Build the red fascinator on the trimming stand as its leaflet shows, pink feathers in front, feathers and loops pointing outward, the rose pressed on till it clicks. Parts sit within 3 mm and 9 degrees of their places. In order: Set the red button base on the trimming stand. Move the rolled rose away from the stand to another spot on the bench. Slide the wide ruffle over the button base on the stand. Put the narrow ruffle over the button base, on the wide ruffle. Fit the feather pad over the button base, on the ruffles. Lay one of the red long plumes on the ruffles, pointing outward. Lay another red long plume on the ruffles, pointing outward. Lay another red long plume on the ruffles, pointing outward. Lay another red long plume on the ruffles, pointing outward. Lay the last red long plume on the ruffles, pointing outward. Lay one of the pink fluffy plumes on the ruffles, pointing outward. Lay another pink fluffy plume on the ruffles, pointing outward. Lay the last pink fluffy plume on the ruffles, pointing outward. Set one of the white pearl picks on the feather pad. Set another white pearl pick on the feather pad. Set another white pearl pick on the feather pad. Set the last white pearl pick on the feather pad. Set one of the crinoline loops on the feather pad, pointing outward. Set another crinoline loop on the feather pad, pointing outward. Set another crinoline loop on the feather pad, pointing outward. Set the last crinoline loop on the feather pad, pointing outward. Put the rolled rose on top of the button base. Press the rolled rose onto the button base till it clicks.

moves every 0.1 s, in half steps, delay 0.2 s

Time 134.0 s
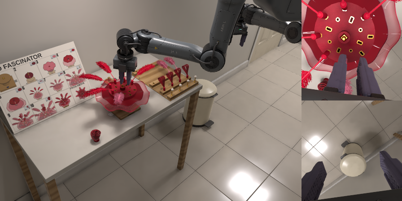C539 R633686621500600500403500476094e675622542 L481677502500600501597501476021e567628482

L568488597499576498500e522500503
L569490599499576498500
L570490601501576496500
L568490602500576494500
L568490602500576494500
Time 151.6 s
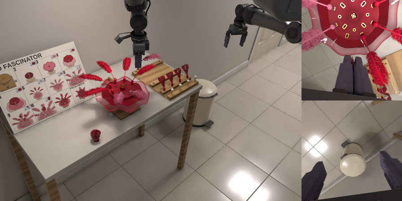C539 R633686621500600500403500476094e675622542 L492665512501600499492501600006e489537465

L495576491501506502500
L499548498
L498522501
L500508500
hold
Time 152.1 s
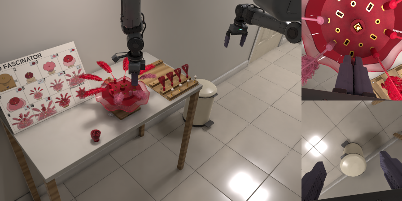C539 R633686621500600500403500476094e675622542 L490685508501600500503500600006e488550469

hold
L500510500
L500522500499500503500
L500528500499500504500
L500526500
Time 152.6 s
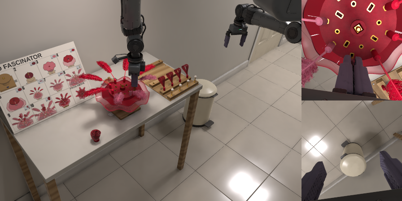C539 R633686621500600500403500476094e675622542 L490687508500600500503500600006e488552470

L500516500501500502500
hold
hold
hold
L500500500500500500516
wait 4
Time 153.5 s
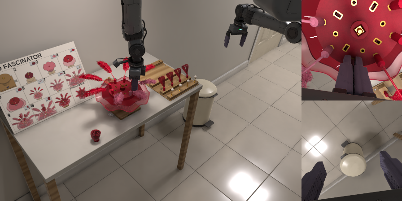C539 R633686621500600500403500476094e675622542 L490692508498600500503500600006e488556471

hold
hold
hold
L500482500
L500462500
L499444503
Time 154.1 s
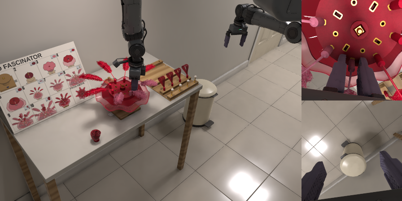C539 R633686621500600500403500476094e675622542 L490692508498600500503500600022e488556471

L506434513502498499500
L521436537504496501500
L535448562508494504500
L549466585512492504500
L556482599514490504500
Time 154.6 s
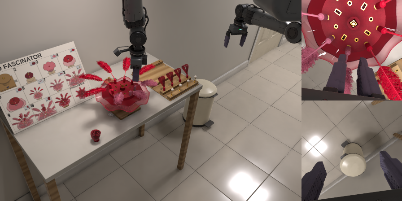C539 R633686621500600500403500476094e675622542 L492677512498600501501499600022e488546468

L560496604514488504500
L560504604514488504500
L559508602513490502500
L559510602513490502500e510568556
L557514603516490503500e515564563
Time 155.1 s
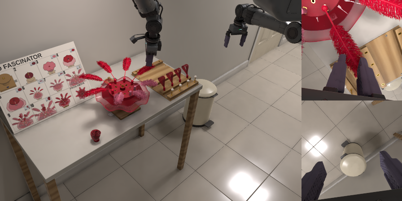C539 R633686621500600500403500476094e675622542 L507672538493599513492486599022e488557475

L557518603516490503500e521566565
L557528597513490502500
L554538594513490502500
L544552576511492503500
L532566553509494501500
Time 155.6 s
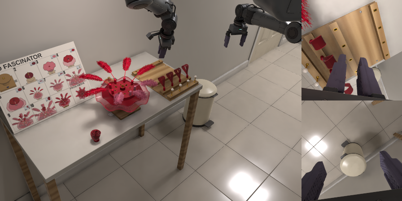C539 R633686621500600500403500476094e675622542 L522677567489596525483473595022e493576492

L515574525
L503570508
L499546498
L500518494
L501496478497500499500
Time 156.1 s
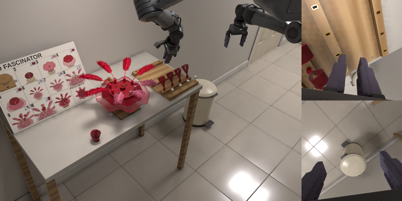C539 R633686621500600500403500476094e675622542 L530694579487594531479467592022e502590502

L508486453492498494500
L514490422485496492500
L518498397480494490500
L522504383477494489500
L523508380475494489500e486484471
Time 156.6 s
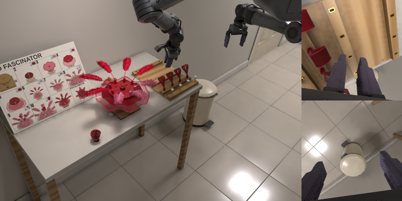C539 R633686622500600500403500476094e675622542 L532695569489596525476473593022e500589497

L522516389475494489500e491488478
L518520403480494490500
L513524432485496492500
L509526463491498497500
L504516488
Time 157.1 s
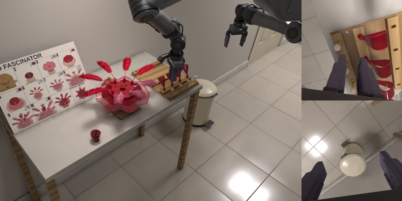C539 R633686622500600500403500476094e675622542 L538698539499600504469496595022e497585489

L501506497
L497500499
hold
L500502500500500500497
L498518501500500500496
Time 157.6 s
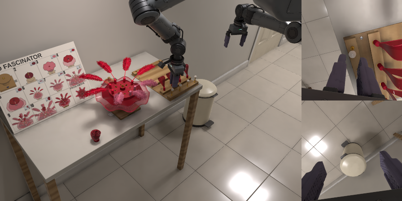C539 R633686621500600500403500476094e675622542 L539701534500600500468500595022e498586488

L496534501
L498540501
L500536500500500500497
L500520500
L500506500502500499497
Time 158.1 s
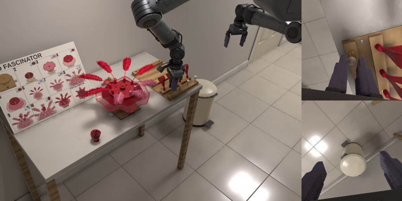C539 R633686621500600500403500476094e675622542 L538708534500600499468501595016e500590489

hold
hold
hold
hold
L500484500
L500466500
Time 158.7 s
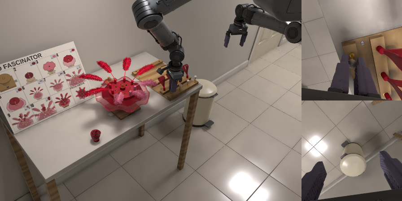C539 R633686621500600500403500476094e675622542 L538710534500600500468500595014e501591489

L496442499500496500500
L489422497500492500500
L472408490498482501500
L452406482498468501500
L430418473500452500500
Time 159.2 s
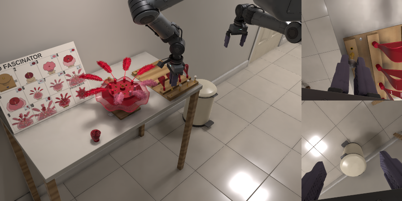C539 R633686621500600500403500476094e675622542 L537698534500600501466500594014e496584486

L415434465499440498500
L405450460499432498500
L398462460500428500500
L396472459500428500500
L393476458500426500500
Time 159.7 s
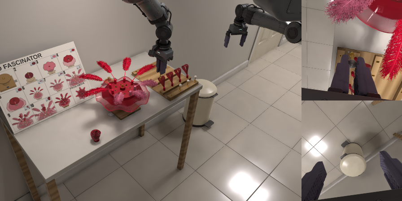C539 R633686621500600500403500476094e675622542 L518677526500600500426500567014e488561475

L393480458500426500500
L393482458500426500500
L395488457500426500500
L398496458500428500500
L413514466500438500500
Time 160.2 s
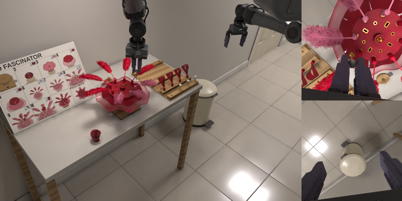C539 R633686621500600500403500476094e675622542 L488671514500600500400500503014e488542468

L432530474500452500500
L461538484500470500500
L483536493
L496522499501498502500
L500508500
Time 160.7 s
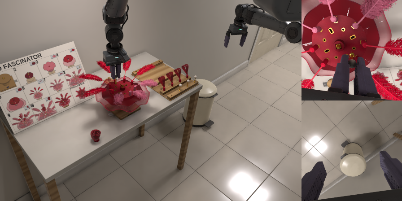C539 R633686621500600500403500476094e675622542 L467676505501600501412501453014e488544468

L500500500500500500500
hold
hold
L501512502497500497500
L499526503494500494500
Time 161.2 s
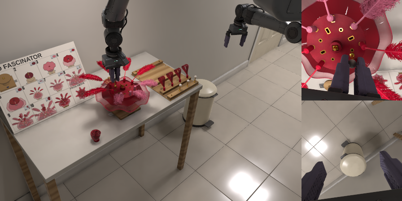C539 R633686621500600500403500476094e675622542 L467678505500600501412501452014e488546468

L501530502
L500526500
L499516498
hold
hold
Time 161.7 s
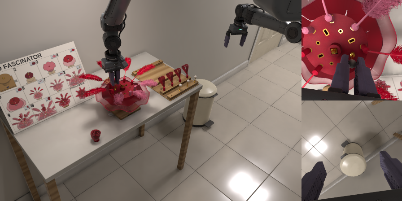C539 R633686621500600500403500476094e675622542 L467684506503600498412502452014e488553470

L500500500500500500509
hold
hold
hold
hold
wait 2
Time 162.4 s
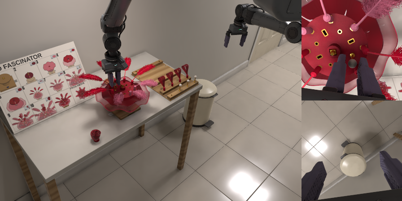C539 R633686621500600500403500476094e675622542 L467685506503600498412502452023e488554471

hold
hold
hold
hold
hold
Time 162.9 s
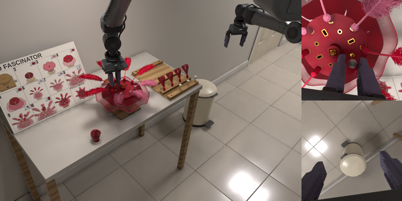C539 R633686621500600500403500476094e675622542 L467685506503600498412502452023e488554471

hold
hold
L500482500
L503464501
L508450512
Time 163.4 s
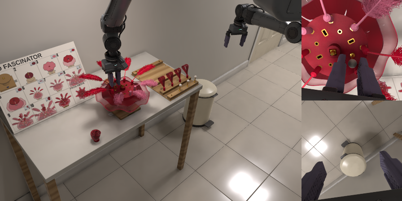C539 R633686621500600500403500476094e675622542 L467684506503600498412502452023e488552470

L525450530503500501497
L548460556508500504500
L568474577512500504500
L577488586512500504500
L578498590513500506500
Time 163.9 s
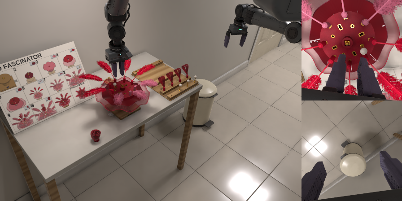C539 R633686621500600500403500476094e675622542 L472673512501600501412502452023e487545468

L579504592513500506500
L577506592512500504500
L577508592512500504500
L578508590513500506500e506558542
L580510589513500506500
